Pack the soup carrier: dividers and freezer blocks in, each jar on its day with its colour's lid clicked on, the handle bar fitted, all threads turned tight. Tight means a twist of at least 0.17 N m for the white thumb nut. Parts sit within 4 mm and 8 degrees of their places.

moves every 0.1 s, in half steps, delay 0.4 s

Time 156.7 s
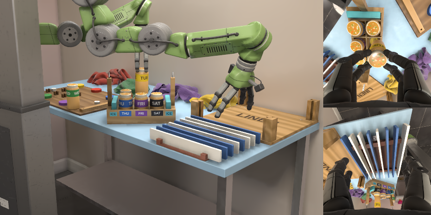C516 R555594582479594528421500439126t518426647i518574647m482574647r482426647e493538584 L477582685500600501497499600025t519521646i518480645m482480646r482523646e406544665

Li502537480m502538478r502460479
L497502502499500498500i502537480m502538478r502460478
L496508508497500495500i502537480m502538478r502460478
L496512508497500495500i502537480m502538478r502460478
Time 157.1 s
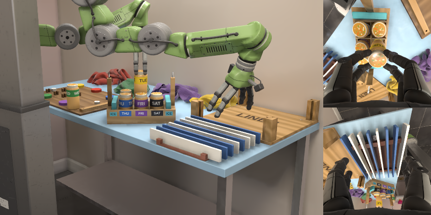C516 R555594582479594528421500439126t518426647i518574647m482574647r482426647e493538584 L476583682500600500496500600025t519521646i518480645m482480646r482523646e405545664

L496512505i502537480m502538478r502460478e495506503
L497510502i502537480m502538478r502460478e498502501
L497510500i502537480m502538478r502460478e500504500
L498510497i503537480m502538478r502460478e499506498
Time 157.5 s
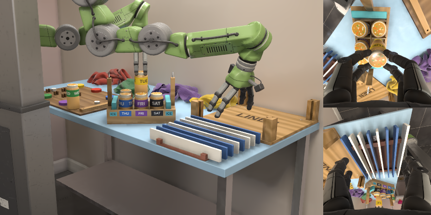C516 R555594582479594528421500439126t518426647i518574647m482574647r482426647e493538584 L477584683502600498496502600025t519521646i518480645m482480646r482523646e404547665

L497508500i503537480m503538478r503460478e499504498
L497506500i503537481m503538478r503460479
Li503537480m503538478r503460478
Li503537481m503538478r503460479
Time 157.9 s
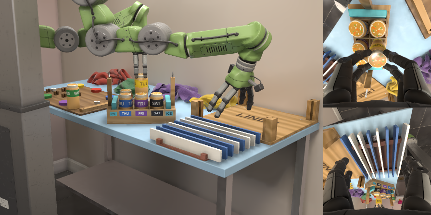C516 R555594582479594528421500439126t518426647i518574647m482574647r482426647e493538584 L476587684503600498496502600025t519521646i518480645m482480646r482523646e404548665

Li503537481m503538478r503460479
Li503537481m503538478r503460479
L497504500i503537480m503538477r503460478
L496514501i503537480m503538477r503460478
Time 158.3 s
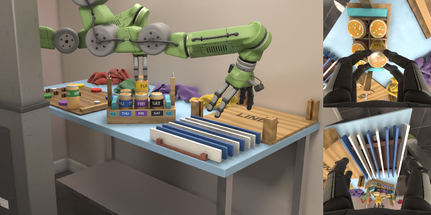C516 R555594582479594528421500439126t518426647i518574647m482574647r482426647e493538584 L477589684503600498496502600025t519521646i518480645m482480646r482523646e404549665

L496528501i503537480m503538477r503460478
L497540500i503537480m503538478r503460478
L497544500i503537480m503538478r503460478
L496542498i503537480m503538478r503460478
L496534498i503537480m503538478r503460478
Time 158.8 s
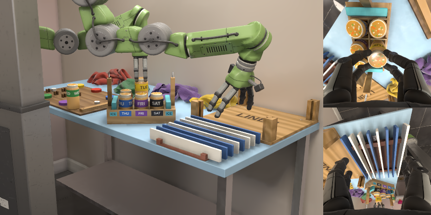C516 R555594582479594528421500439126t518426647i518574647m482574647r482426647e493538584 L477591684503600498496502600025t519521646i518480645m482480646r482523646e403550665

L497524500i503537480m503538478r503460478
L497512500i503537481m503538478r503460479
Li503537481m503538478r503460479
Li503537481m503538478r503460479
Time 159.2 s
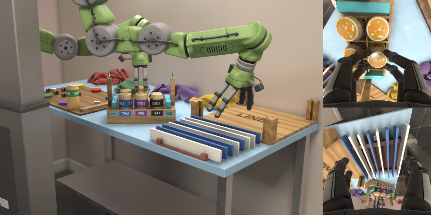C516 R555594582479594528421500439126t518426647i518574647m482574647r482426647e493538584 L477601684502600498496502600025t519521646i518480645m482480646r482523646e402555664

Li503537481m503538478r503460479
Li503537481m503538478r503460479
L497504500t499487495i502520492m502521491r502478491
Lt500499500i500501500m500501500r500499500
Lt500501500i500499500m500499500r500501500
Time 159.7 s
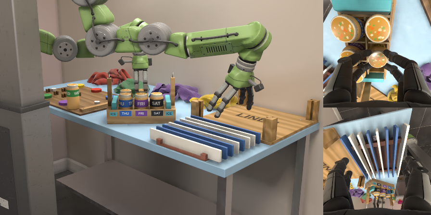C516 R555594582479594528421500439126t518426647i518574647m482574647r482426647e493538584 L477604684503600498496502600025t519521646i518480645m482480646r482523646e402557664

Lt500501500i500498500m500499500r500502500
Lt500502500i500498500m500499500r500502500
Lt500502500i500498500m500498500r500502500
Lt500504500i500497500m500497500r500503500
Lm500497500
Lt500502500r500501500
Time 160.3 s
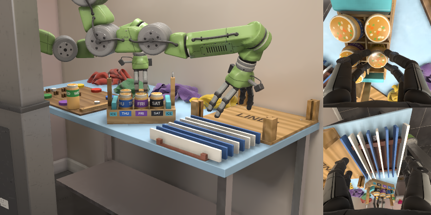C516 R555594582479594528421500439126t518426647i518574647m482574647r482426647e494538584 L477604684503600498496502600030t519523646i518477646m482477646r482526646e402557664

Lt499501500i500498500m500497500
Li500498500
Li500498501
Li500498501
hold
Lt500501500
L496490501
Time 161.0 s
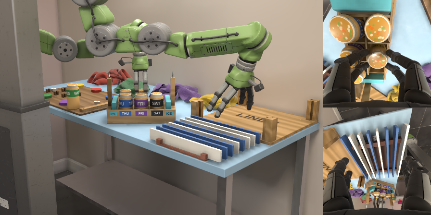C516 R555594582479594528421500439126t518426647i518574647m482574647r482426647e493538584 L477604684503600498496502600040t518528646i518472647m482472647r482528646e402557664

L496474501
L494460502
L488452504
L476454512t500503501i500497500m500496500r500503501
L461462525
L442470539500502500500t500503500i500497500r500503500
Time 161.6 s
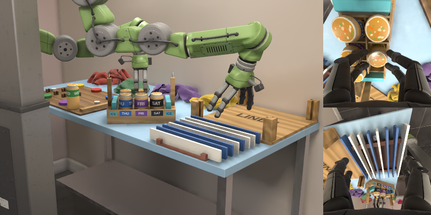C516 R555594582479594528421500439126t518426647i518574647m482574647r482426647e493538584 L476602684503600498496502600041t518529646i518472647m482472647r482528646e402556664

L425478550
L414484559501502502500
L409490562
L408496560
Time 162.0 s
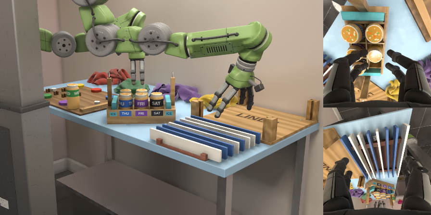C516 R555594582479594528421500439126t518426647i518574647m482574647r482426647e493538584 L472593687503600498496502600045t518531647i518470647m482469647r482530647e399552665

L409498562501502504500
L409498562
L409498562501502502500
L407498563501502502500
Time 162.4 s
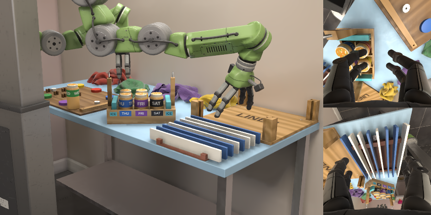C516 R555594582479594528421500439126t518426647i518574647m482574647r482426647e494538584 L452589700503600499497502600048t518532646i518468647m482468647r482532646e384551667

L406496562502502503500
L406496562e473496504
L406496562501502502500e479502508
L406496562e482500513
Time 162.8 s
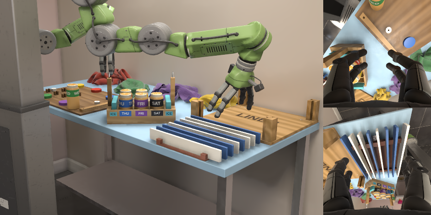C516 R555594582479594528421500439126t518426647i518574647m482574647r482426647e494538584 L433588714503600499499501600048t518532646i518468647m482468647r482532646e375550667

L408494560502502503500e483498514
L413494557e487496516
L419494552e489494520
L434496542501502502500
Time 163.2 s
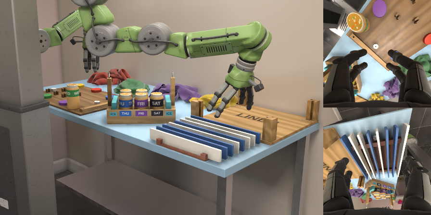C516 R555594582479594528421500439126t518426647i518574647m482574647r482426647e494538584 L416587725502600499500501600048t518532646i518468647m482468647r482532646e371549668

L453496531
L471498518
hold
L496498501
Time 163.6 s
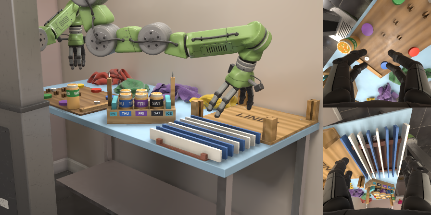C516 R555594582479594528421500439126t518426647i518574647m482574647r482426647e494538583 L396586739501600500501500600048t518532646i518468647m482468647r482532646e367548672

hold
hold
B498497500
B490489500
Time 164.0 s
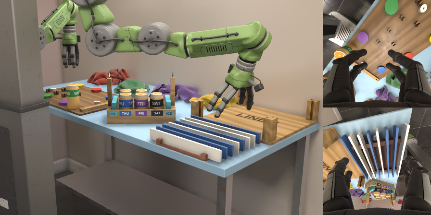C516 R555594582479594528421500439126t518426647i518574647m482574647r482426647e494538583 L391586742500600500502500600048t518532646i518468647m482468647r482532646e367548673

B478478500
B469468500
B463462500
B462460500
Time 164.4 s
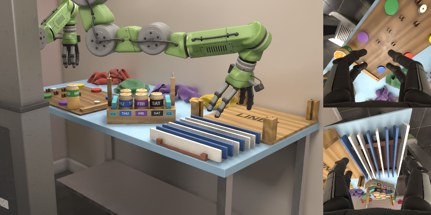C516 R555594582479594527421500439126t518426647i518574647m482574647r482426647e494538583 L391586742500600500502500600048t518532646i518468647m482468647r482532646e367548673

B465464500
B472471500
B482482500
hold
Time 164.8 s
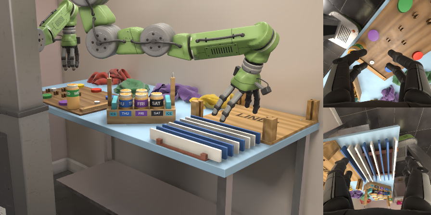C516 R558594565479594527421500439126t518426647i518574647m482574647r482426647e497538566 L394586726501600500502500600048t518532646i518468647m482468647r482532646e370547655

hold
hold
hold
hold
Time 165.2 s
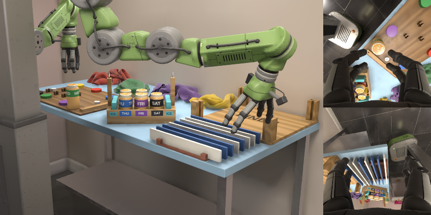C516 R563594546479593528421500439126t518426647i518574647m482574647r482426647e501538549 L399585706500600501502499600048t518532646i518468647m482468647r482532646e374548639

hold
hold
hold
hold
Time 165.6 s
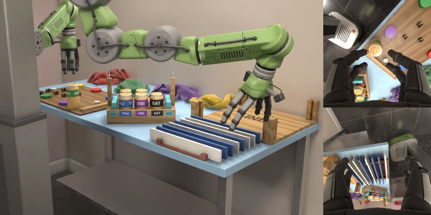C516 R562594549479594527421500439126t518426647i518574647m482574647r482426647e501538549 L398587709500600499501501600048t518532646i518468647m482468647r482532646e374548639

hold
L496510501
L498520497
L498532497
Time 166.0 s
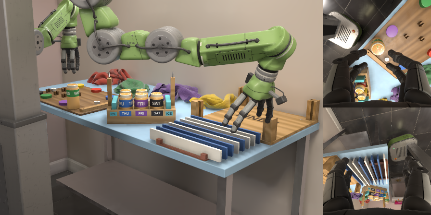C516 R563594547479594528421500439126t518426647i518574647m482574647r482426647e501538549 L398585707500600500502500600048t518532646i518468647m482468647r482532646e374548639

L497538500
R497498500 L495534503
L495526503
L496514501
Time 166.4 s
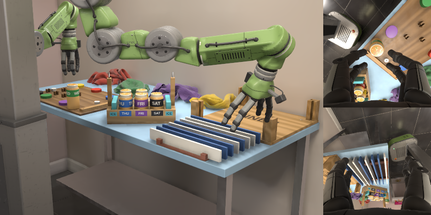C516 R562594548479594528421500439126t518426647i518574647m482574647r482426647e501538549 L398589708500600500501500600048t518532646i518468647m482468647r482532646e374551638

hold
hold
hold
L497500500
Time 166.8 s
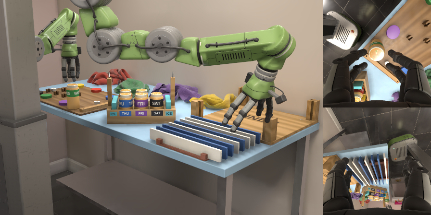C516 R563594547479594528421500439126t518426647i518574647m482574647r482426647e501538549 L398595708500600500502500600048t518532646i518468647m482468647r482532646e374554638

L498506501
L500514500
L499524498
L498532497
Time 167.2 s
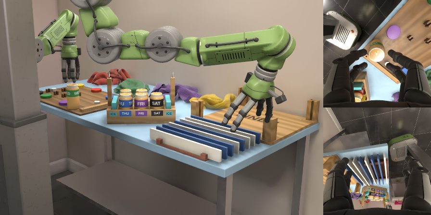C516 R563594547479594528421500439126t518426647i518574647m482574647r482426647e501538549 L398596708500600500502500600048t518532646i518468647m482468647r482532646e374554638

L499530498500498500500
L499524498
L497514500500500500500
L497506500
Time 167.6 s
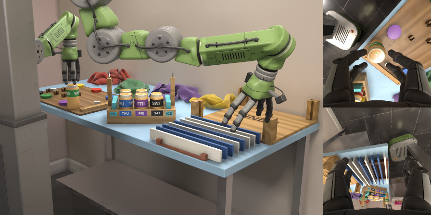C516 R563594548479594528421500439126t518426647i518574647m482574647r482426647e501538549 L398600708500600500502500600048t518532646i518468647m482468647r482532646e374557637

hold
hold
Lt500495500i500505500m500505500r500495500
hold
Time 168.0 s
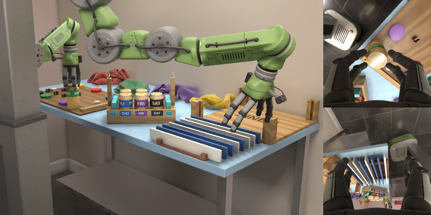C516 R563594548479594528421500439126t518426647i518574647m482574647r482426647e501538549 L398604708500600500501500600048t518532646i518468647m482468647r482532646e373559637

Li500505500m500505500
Lt500496500i500505500m500505500r500496500
Lt500496500i500505500m500505500r500496500
Lt500496500i500501500m500505500r500496500
Lt500501500m500501500r500496500
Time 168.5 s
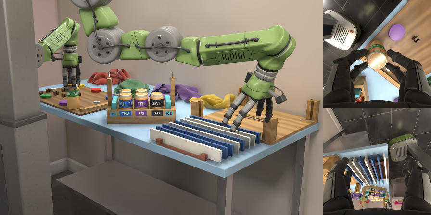C516 R563594547479594528421500439126t518426647i518574647m482574647r482426647e501538549 L398604708500600500501500600040t518528646i518472647m482472647r482528646e373559637

Lt500495499i500509498m500508498r500493499
Lt500494498i500511497m500509497r500492498
hold
Lt500494498i500511497m500510497r500490497
Lt500493498i500513496m500512496r500489496
Li500514496m500513496r500487496
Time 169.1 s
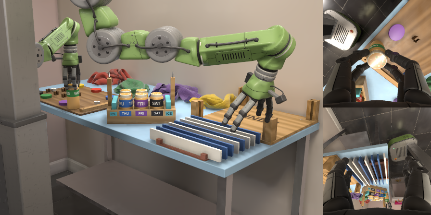C516 R563594547479594528421500439126t518426647i518574647m482574647r482426647e501538549 L398604708500600500501500600032t519524646i518475647m482476647r482525647e374559637

L497492500t500492498i500516496m500514496r500486496
L498478501t500491497i500517494m500516495r500485495
L504460499t500490497i500518494m500517494r500483494
L517446496t500489497i500519493m500518494r500482494
L536440492t499488496i500520492m500519493r500480493
L560440487t499487496i500522492m500520493r500479493
L577446484t499486495i500523491m500521492r500478492
